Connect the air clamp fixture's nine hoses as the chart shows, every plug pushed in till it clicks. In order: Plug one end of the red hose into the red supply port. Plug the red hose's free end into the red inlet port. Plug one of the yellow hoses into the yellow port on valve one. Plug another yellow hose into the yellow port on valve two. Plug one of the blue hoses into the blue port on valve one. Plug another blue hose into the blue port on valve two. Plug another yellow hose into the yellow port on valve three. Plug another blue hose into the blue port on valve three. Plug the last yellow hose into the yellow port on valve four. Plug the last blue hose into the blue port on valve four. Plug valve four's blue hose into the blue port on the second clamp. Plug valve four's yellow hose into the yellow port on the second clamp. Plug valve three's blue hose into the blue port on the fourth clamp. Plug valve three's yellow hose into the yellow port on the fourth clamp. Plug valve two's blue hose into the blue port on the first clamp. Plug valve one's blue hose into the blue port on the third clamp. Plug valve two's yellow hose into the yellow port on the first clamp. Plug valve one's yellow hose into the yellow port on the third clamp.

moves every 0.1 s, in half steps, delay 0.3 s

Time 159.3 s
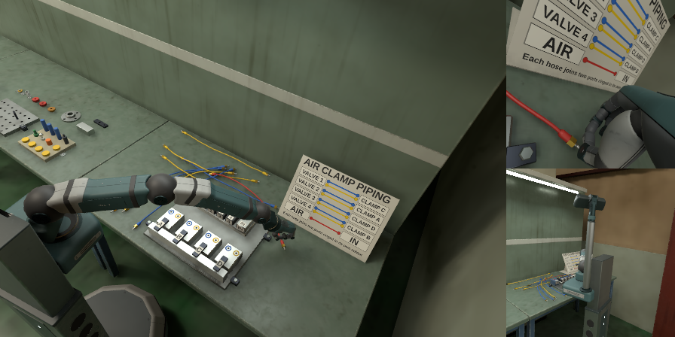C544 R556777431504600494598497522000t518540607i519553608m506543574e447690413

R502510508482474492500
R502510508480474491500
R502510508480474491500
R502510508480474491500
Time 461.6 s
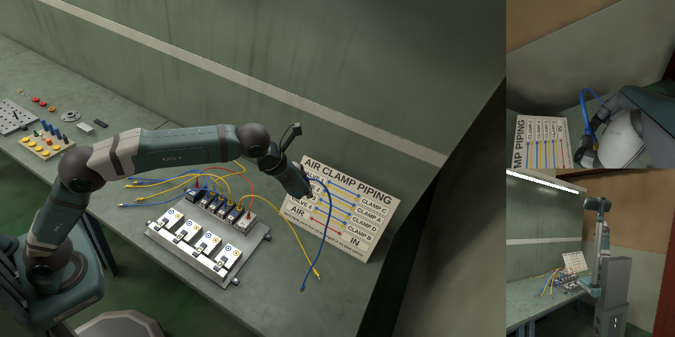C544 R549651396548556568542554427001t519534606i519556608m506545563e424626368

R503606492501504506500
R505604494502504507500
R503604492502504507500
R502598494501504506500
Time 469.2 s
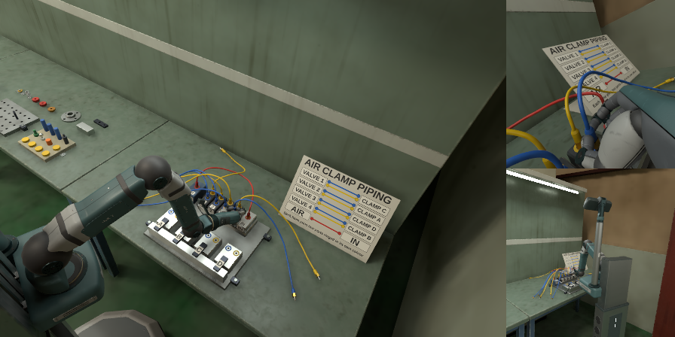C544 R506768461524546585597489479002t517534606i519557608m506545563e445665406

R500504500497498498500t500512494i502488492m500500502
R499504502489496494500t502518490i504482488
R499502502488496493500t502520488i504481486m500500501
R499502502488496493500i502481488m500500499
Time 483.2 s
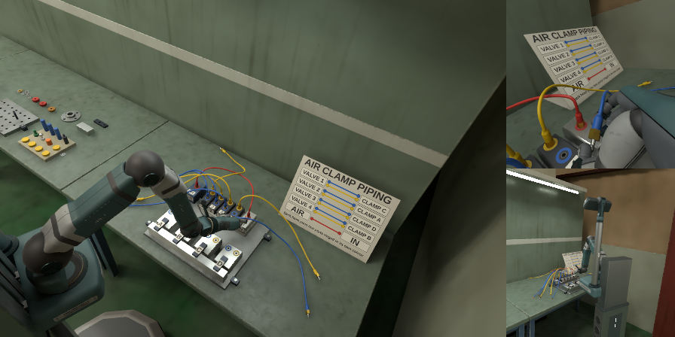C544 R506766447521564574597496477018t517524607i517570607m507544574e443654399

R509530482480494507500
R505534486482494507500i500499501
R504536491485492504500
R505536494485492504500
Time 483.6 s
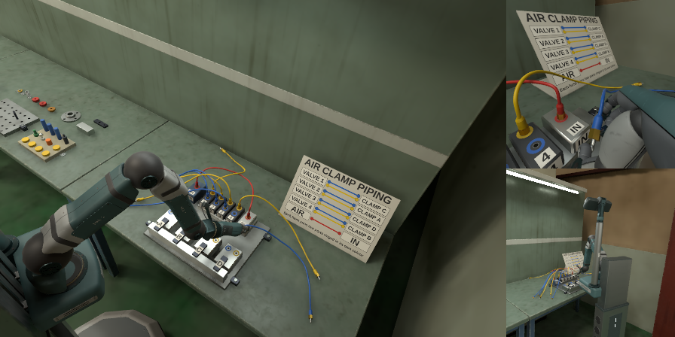C544 R507771440516576563598496480018t517524607i517570607m506544574e443651395

R506534492485492504500
R506534492485492504500i500500499
R505532494486492505500m501500500
R502528494489494504500
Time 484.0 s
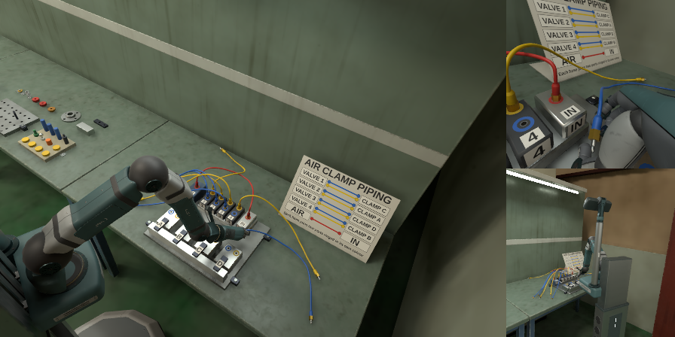C544 R508779438509583554599498486017t517524607i517569608m506544574e446655395

R502514497494496501500
hold
R501500498
hold
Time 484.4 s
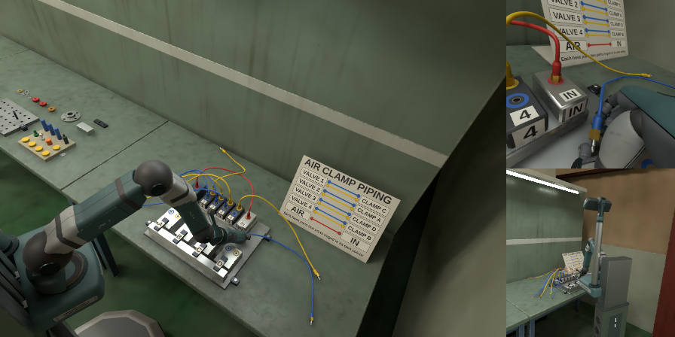C544 R508786436504588547600500492018t517524607i517569608m507543574e448659396

hold
Rm499500500
hold
hold
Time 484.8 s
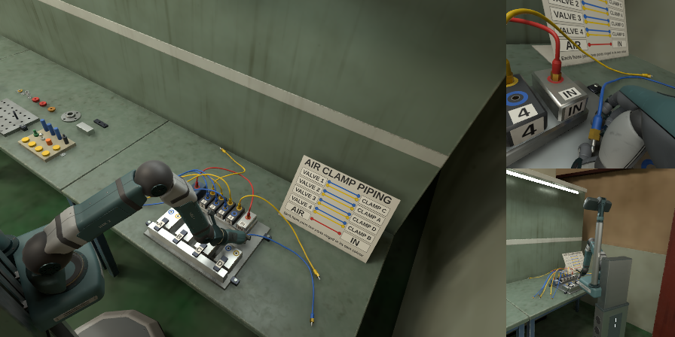C544 R509786436504588547600500492018t517524607i517569608m507543574e449659396

Rt500495500i499508500
Rt498488506i498516506
Ri498516506
Ri499507504
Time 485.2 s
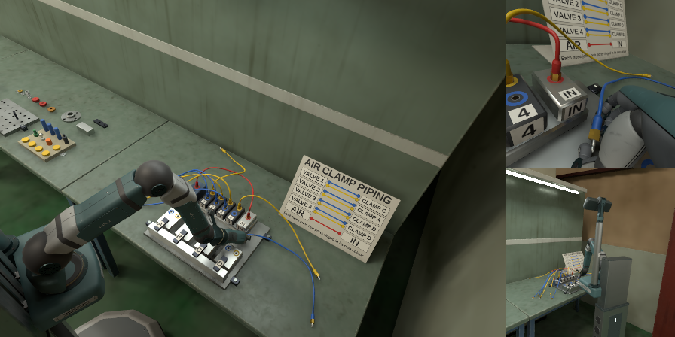C544 R509786436504588547600500492018t517524607i517569608m506543574e449659396

Rt499497501i500500501
Ri500497500
Rt500499500
Rt501500500
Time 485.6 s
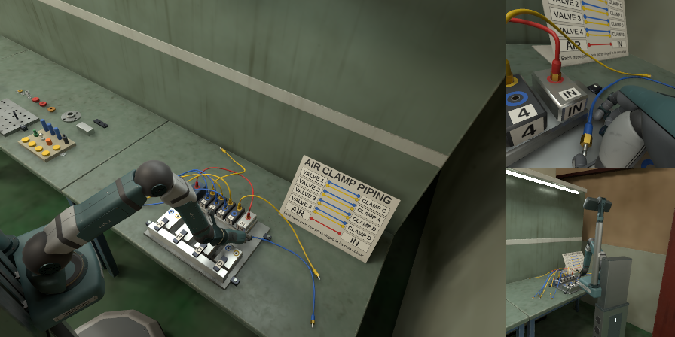C544 R509786436504588547600500492037t515513612i515585614m506543574e449659396

hold
hold
R500482490499502502500
R497464480499504502500
R496454475500504500500
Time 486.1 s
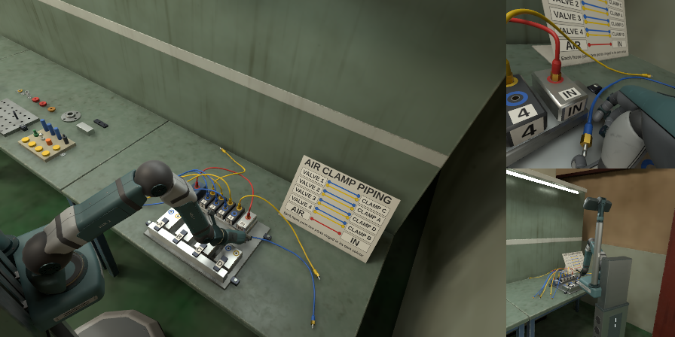C544 R509786436504588547600499492036t515512612i515582614m506543574e449659396

R499450474500504500500
R501446471497502500500
R506440465491498498500
R518434461484492495500
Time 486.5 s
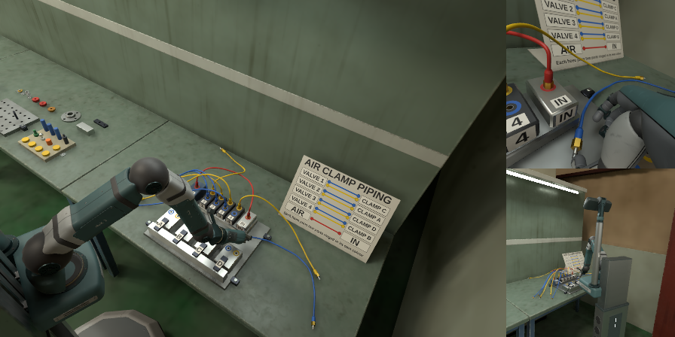C544 R508779432505588547600500490036t515512612i515582614m506543574e446653393

R528432459476484495500
R532434457472480494500
R532436457472480494500
R530440460474480495500
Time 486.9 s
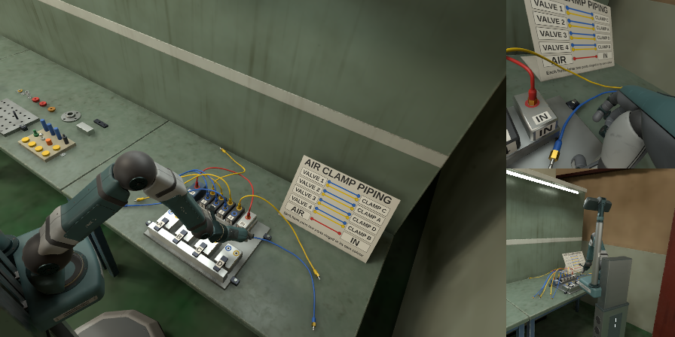C544 R509768426506590542600498491036t515512612i515582614m506543574e440643386

R529446464476482495500
R523460472482486497500
R517472480488490499500
R508484489493494500500
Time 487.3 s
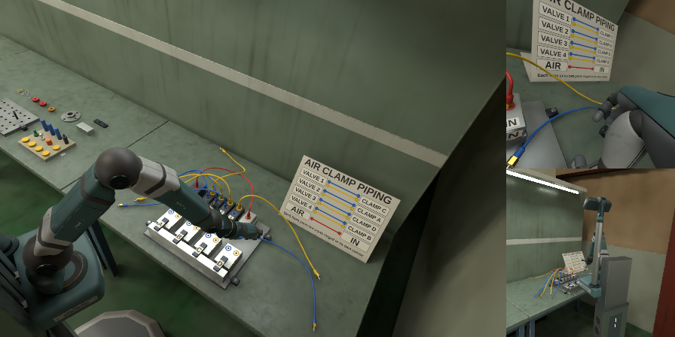C544 R517753415505597522599493508036t515512612i515582614m506543574e434635380

hold
hold
hold
hold
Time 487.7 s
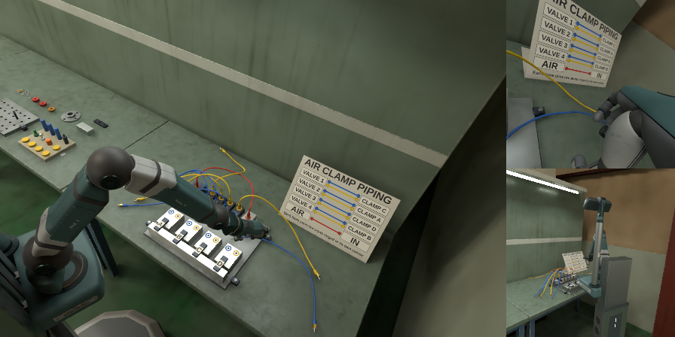C544 R520746410505599513598493517036t515512612i515582614m506543574e432633377

hold
R500502500
hold
hold
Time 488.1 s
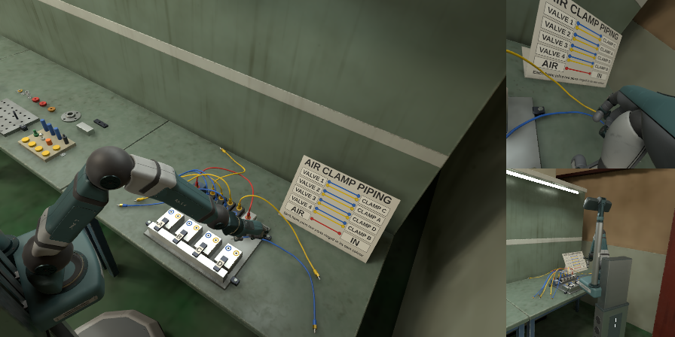C544 R520746410505599512598493517036t515512612i515582614m506543574e432633377

hold
hold
hold
hold
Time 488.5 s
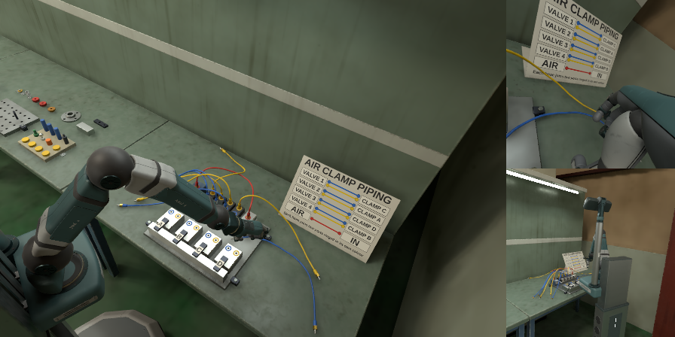C544 R520746410505599512598493517036t515512612i515582614m506543574e432633377

hold
hold
hold
hold
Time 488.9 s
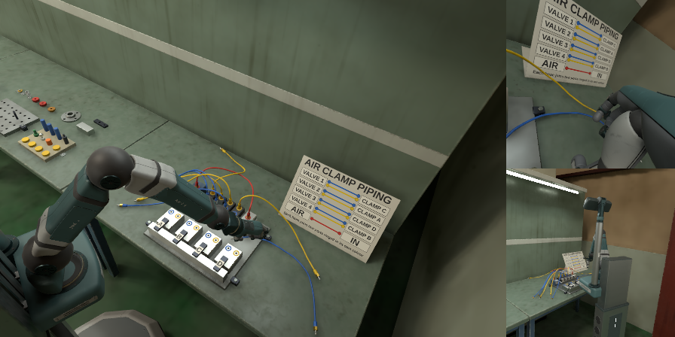C544 R520746410505599512598493517036t515512612i515582614m506543574e432633377

hold
hold
hold
hold
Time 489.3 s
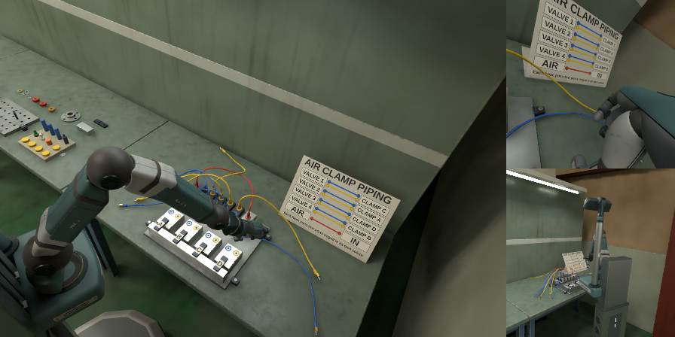C544 R520746410505599512598493517036t515512612i515582614m506543574e432633377

hold
hold
hold
hold
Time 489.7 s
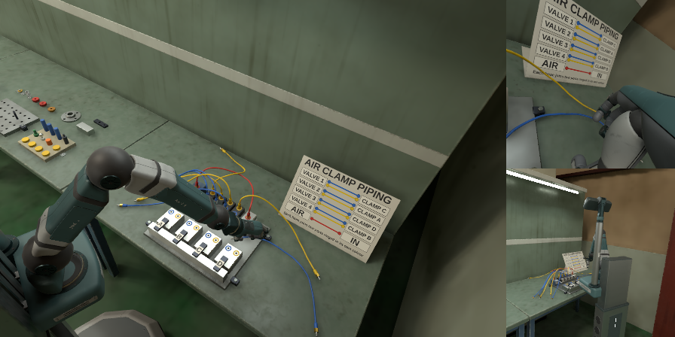C544 R520746410505599512598493517036t515512612i515582614m506543574e432633377

hold
hold
hold
hold
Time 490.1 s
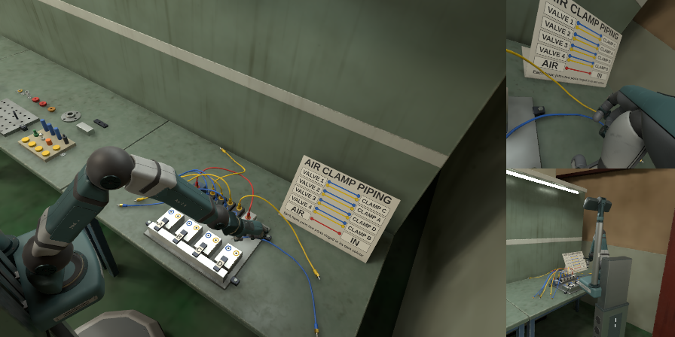C544 R520746410505599512598493517036t515512612i515582614m506543574e432633377

hold
hold
hold
R502476497
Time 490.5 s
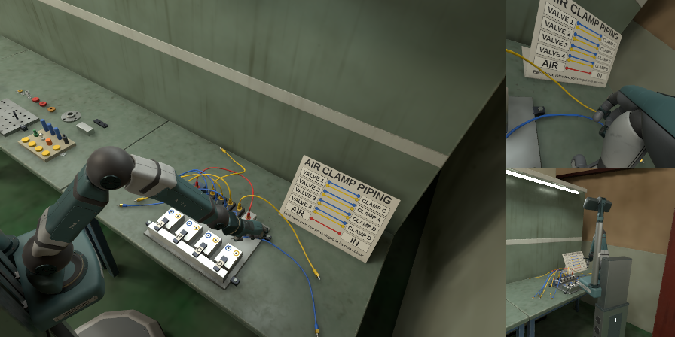C544 R520746410505599512598493517036t515512612i515582614m506543574e432633377

R505450496498500499500
R506424495
R508408493498498499500
R509400492497498498500
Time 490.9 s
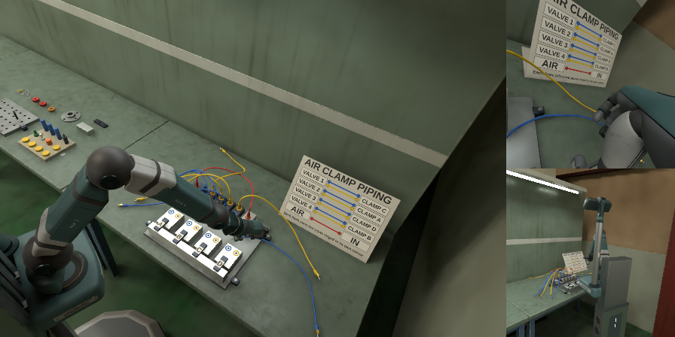C544 R521745410505599512598493517036t515512612i515582614m506543574e431632377

R513396489496498499500
R527402480493496500500
R540420470490494497500t501505494i501494494
R556470457485492494500t502512494i502488494
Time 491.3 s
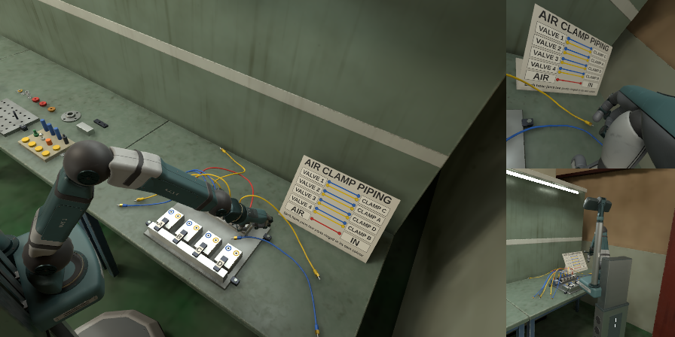C544 R522726409507599511598491518036t515512612i515582614m506543574e422626373

R568522448480488493500i502489495
R570558449481488496500t500506499i500498500
R564574453482490494500t500502499i500499499m500500499
R559578454483490493500i500497500m501500500
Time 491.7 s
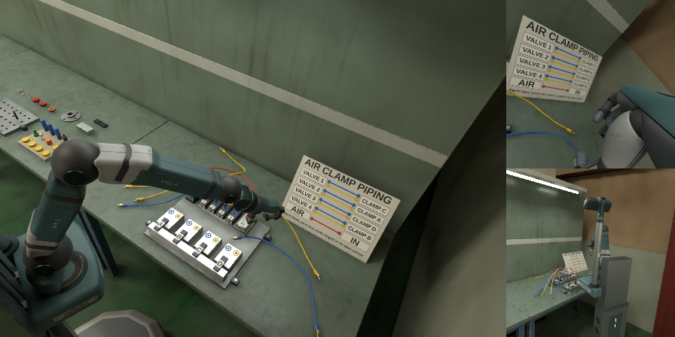C544 R529710404508600505597491521031t516515610i515578610m506543574e421625371

R557578453484490495500
R558580456484488495500t500499500i500499500
R558582456482488494500t500503500i500497499m500500499
R558580456482488494500t500502500i500499500m499500500
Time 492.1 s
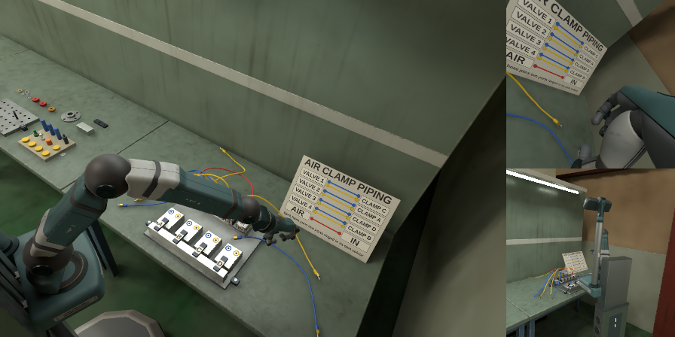C544 R545724391512599490594491532019t517523606i517571608m506544574e435634370

R559580454484488495500i500497499m500500499
R558580456484488495500i500501500m500500501
R558580456484488495500
R552574459484488495500
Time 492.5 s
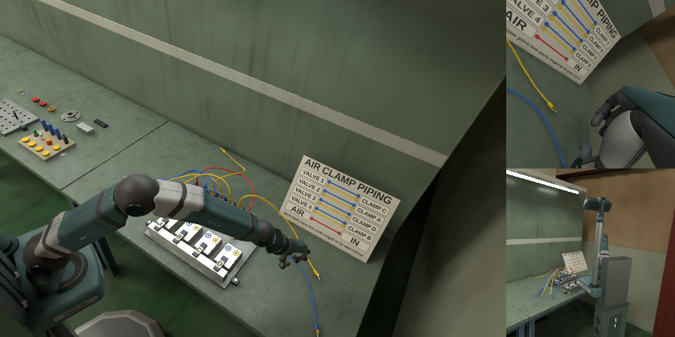C544 R558741381516596478591494541016t517525606i517568607m506543574e449647369

R547568463485490497500
R537554470488492496500
R526536482492494497500
R512518491
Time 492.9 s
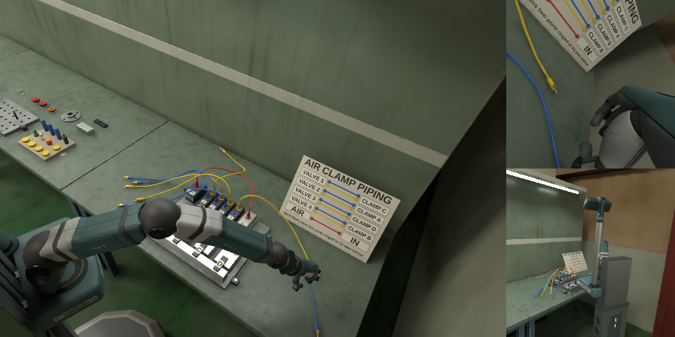C544 R569756373520593469587497549016t517525606i517568607m506543574e460665366

R502506497
hold
hold
R507512488497500498500
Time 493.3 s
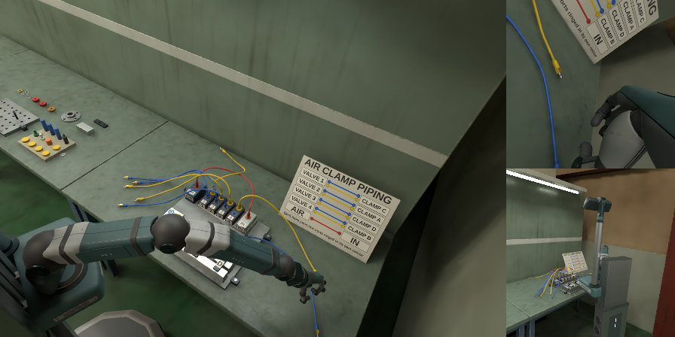C544 R576767367523590463585500553016t517525606i517569607m506543575e464676365

R511526471495500496500
R516540457494500495500
R520546450492500494500
R520546450492498494500
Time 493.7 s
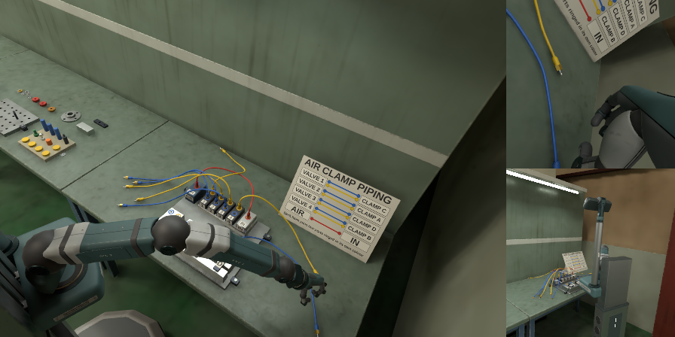C544 R577769365524589462584500554016t517525606i517569607m506543575e464677364

R518542451492500494500
R513534462494500495500
R510526473
R505512486
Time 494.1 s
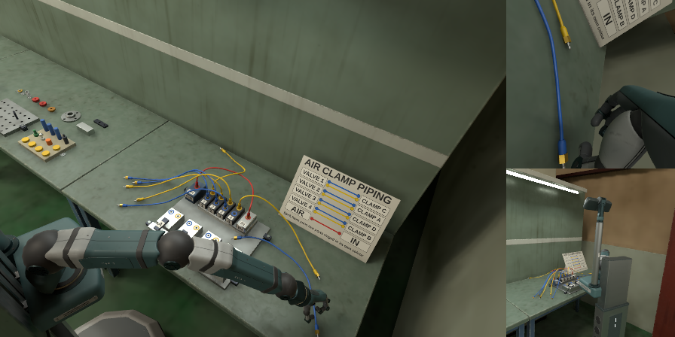C544 R582778354527586458584500554016t517525606i517569607m506543575e466688360

R501504496498500499500
hold
hold
R500520500
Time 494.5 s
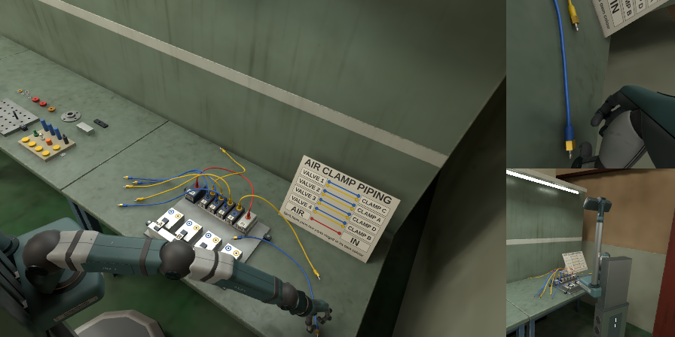C544 R583783349528585456584500554016t517525606i517569607m506543575e467696358

R498542499
R498544499
R500532500
R500518500
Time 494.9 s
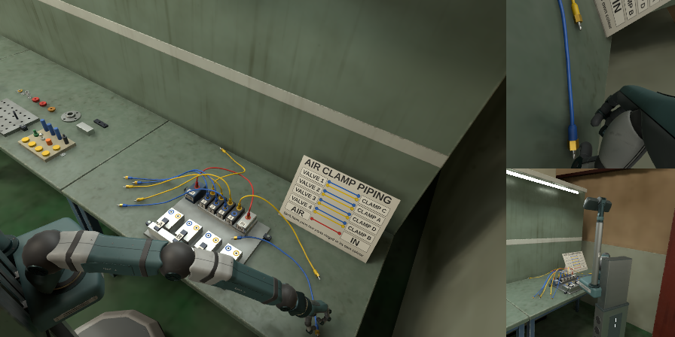C544 R583784349529585455584500554016t517525606i517569607m506543575e467697358

hold
Ri500500501
hold
Rt501505501i500496501
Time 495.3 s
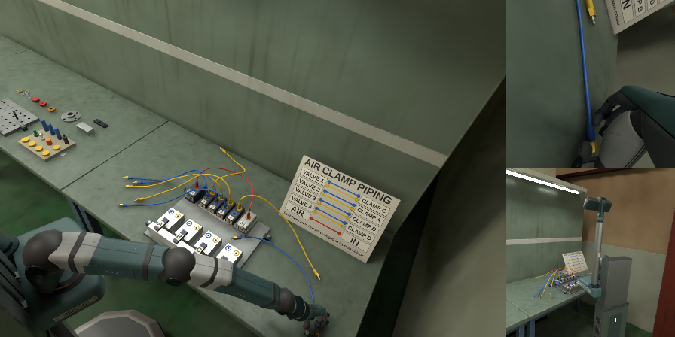C544 R583791349529585455584500554016t517525606i517568607m506543575e467704358

hold
Rt501504500i501495500
Ri501495500
Rt501502500i501495500
Rt500502500i500495500
Rt500503500i500495500
